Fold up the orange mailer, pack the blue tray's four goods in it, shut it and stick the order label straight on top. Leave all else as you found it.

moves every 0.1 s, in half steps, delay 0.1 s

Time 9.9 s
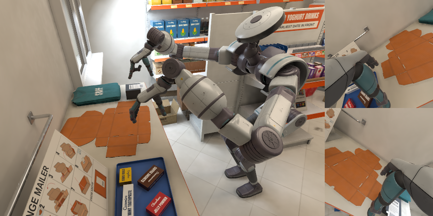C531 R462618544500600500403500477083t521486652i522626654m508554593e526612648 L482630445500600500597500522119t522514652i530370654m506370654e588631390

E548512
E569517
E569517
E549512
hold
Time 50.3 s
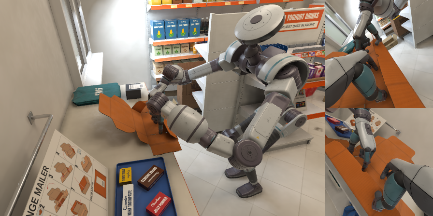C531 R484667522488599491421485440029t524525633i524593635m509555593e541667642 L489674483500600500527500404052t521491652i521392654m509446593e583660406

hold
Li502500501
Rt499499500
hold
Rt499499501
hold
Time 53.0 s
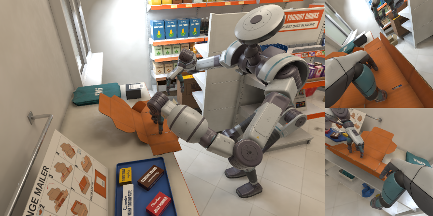C531 R517655556508597477407500464052t522509653i522607654m509555593e564656677 L489674483500600500527500404052t521491653i521393654m509446593e583660406

hold
hold
Lt498501501
hold
R494504499
R490506497
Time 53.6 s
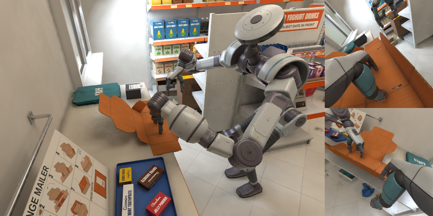C531 R517655556509597477407500464052t522509653i522607654m509555593e564656676 L489674483500600500527500404051t521491654i521393655m509446593e583660406

hold
Li502499500
hold
hold
R494530499 Lt498501499
R492554498
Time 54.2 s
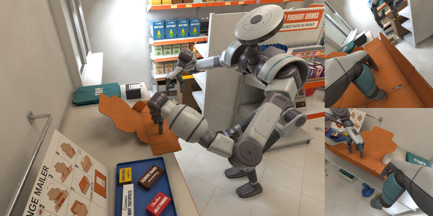C531 R517655555509597477407500464052t522509653i522607654m509555593e563656676 L489674483500600500527500404051t521491654i521393654m509446593e583659406

R487564500
R479552501 Lt498502500
R462526503496500498500
R446500499492500498500
R437486492488500496500
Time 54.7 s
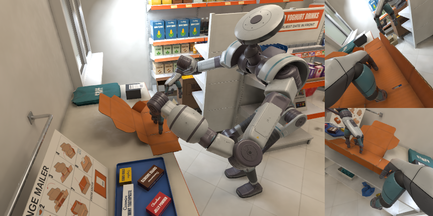C531 R513666556509597477407500464051t522509653i522607654m509555593e568660678 L489674483500600500527500404051t521491653i521392654m509446593e583660406

R438486481485500494500
R445490472483500494500i499502500
R453490460487500495500
R467492447498500499500
R478492437512500504500
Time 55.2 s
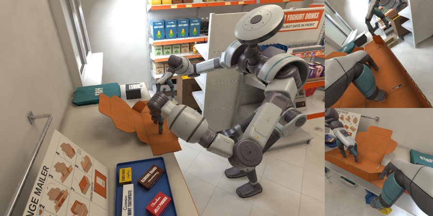C531 R500662551514593465407500464052t522509653i521607654m509555593e563664671 L489674483500600500527500404052t521491653i521393654m509446593e583660406

R495490435521500506500 Li502499501
R511490436525500504500
R524492440527498500500i501501501
R531496444528498494500 Lt498501501
R538502452527498491500e437468430
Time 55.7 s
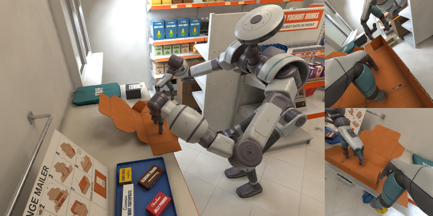C531 R501659536512597481407504464052t522509653i521608655m509555593e545664652 L489674483500600501527501404051t521491653i521393655m509446593e583660406

R543508459523498490500e445450454
R539512473516498490500e461444484
R531514484508498488500e477454502
R522514493503498490500i501499499e489468508
R516512495500500491500e495478509 L500540500t498502499
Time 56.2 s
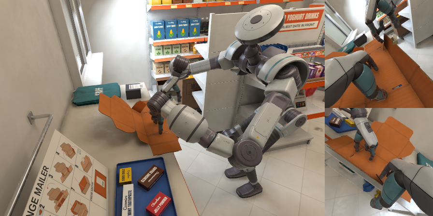C531 R511660528519598498408517464052t522509653i521609655m509555593e533653642 L489674483500600500527500404051t521491654i522393655m509446593e583659406

R506508496i500499499
R494504499
R465494511495500506500i500498500
R435486525487500516500
R424492547476502517500
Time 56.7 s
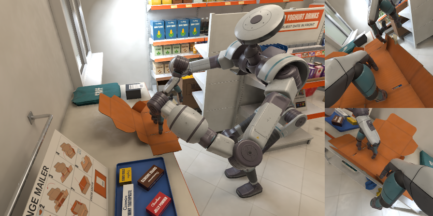C531 R512661528521598497408518464052t522509653i522607654m509555593e533650645 L489674483500600501527501404051t521491653i522393655m509446593e583660406

R431504564466504514500 Lt499502500
R450508575461504505500i500501501e600502625
R470498577465502498500
R489460562473500495500 Lt499501501
R500430538484500496500
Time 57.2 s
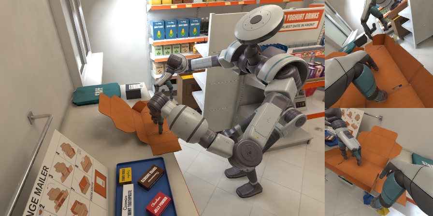C531 R498659543512595471407501464052t522509653i522608655m509555593e552650669 L489674483500600501527501404052t522492653i522394655m509446593e583660406

R503444517492500498500
R498480504 Li501498500
R494502499499500497500
hold
hold
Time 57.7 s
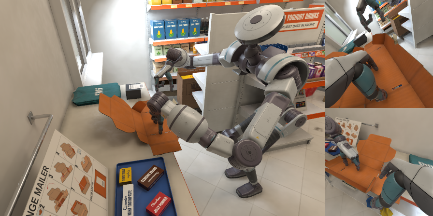C531 R499648548514592464407499464052t522509653i522608655m509555593e556645675 L489674483500600500527500404051t521491654i521393655m509446593e583660406

R496504498 Lt500501500
hold
Li502498500
Re499510493
R495504497e498534481
Re498556470
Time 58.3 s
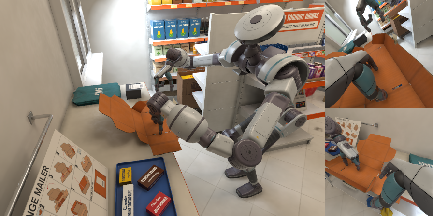C531 R499648548514592464407500464052t522509653i522608655m509555593e556646675 L489674483500600500527500404052t522491654i521393654m509446593e583659406

Re497566462
Re497568458
Re497568453
Re497566449 Li501498501
Re497566445 Lt500501499
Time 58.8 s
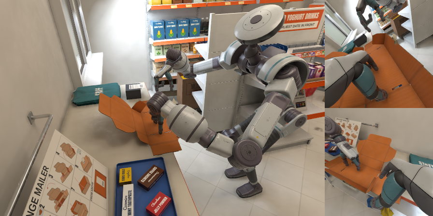C531 R499648548514592463407500464052t522509653i522608655m509555593e556662666 L489674483500600500527500404052t522491653i521393654m509446593e583659406

Re497566440
Re497564436
Re497562431
Re497558427
Re498552429 Lt501501501
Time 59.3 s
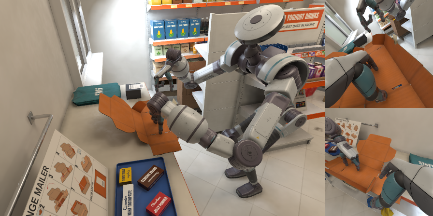C531 R499648548514592463407500464052t522509653i522608655m509555593e555678650 L489674483500600501527501404052t522492652i521393655m509446593e583660406

hold
Re498510481
Lt500501501
hold
hold
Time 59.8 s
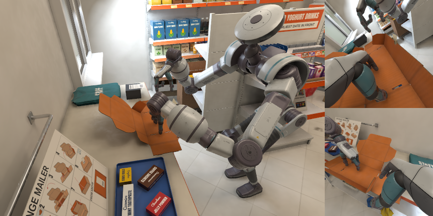C531 R499648548514592464407500464052t522509653i522608655m509555593e555685641 L489674483500600500527500404052t522492653i521393655m509446593e583659406

hold
Rt500499500i500502500
Rt500493501i500509500
Rt500485500i500516499 Lt501501500
Rt500481498i500515498
Rt500486498i500512498
hold
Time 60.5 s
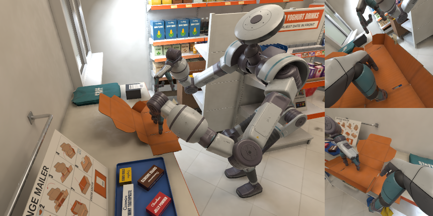C531 R499648548514592464407500464074t522494653i522623654m509555593e555685641 L489674483500600500527500404051t522491653i521393655m509446593e583659406

hold
Li502497500
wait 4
Rt500501500i500492502 L499514497t500502500i501496501
Rt500505501i500489502 L499490497t500504500i501495501
R496502500t500508501i500487501 L503460499i501495500
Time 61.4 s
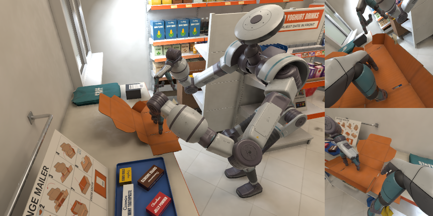C531 R499648548514592464407500464083t521487652i522627653m509555593e555685641 L489674483500600500527500404052t522492653i522392655m509446593e583659406

Rt500509501i500489500 L508428502t500501500i500499500
Rt500510500i500490500 L518408505i499502500
R499500497502498501500t500510500i500490500 L524406506t499499500
R492500480506486505500t500510500i500495500e482470518 L522414496502494496500
R484496460511472510500t500510500i500496500e465454516 L518432482506486492500
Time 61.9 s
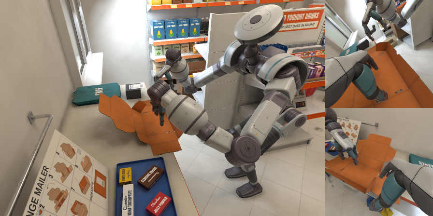C531 R499648548514592464407500463059t522502653i522607655m509555593e555685641 L492657483501600499527499404056t522494653i522389655m509446593e579652405

R478492446513462514500t500504500i500496500m500500499e451454491 L514460460515472488500
R477492436514454516500t500514500i501483499m500500497 L510484437522460484500e551504458
R475492431516452517500t500501500i499500500m500499500 L507500425526454480500e568512452
R475492431516452517500t500503500i500501500m500500501 L506502422526452480500e570514455
R475492435516452517500t500497500i500508500 L508502428525452481500
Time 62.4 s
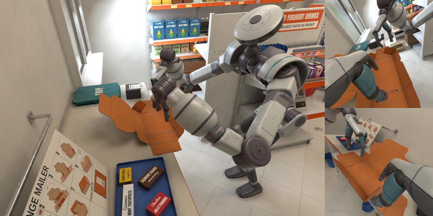C531 R493647535512597480425496434039t522516653i522595654m509554591e543674636 L496647473510598514551507414055t521494653i522390655m509446593e588650397

R477492436516452517500i500504500 L508502428523452481500
R477490436516452517500 L511502427523454481500
R477492439516456517500 L511500431523456482500
R485496459510472512500 L507502456514472489500
L502500483506488496500
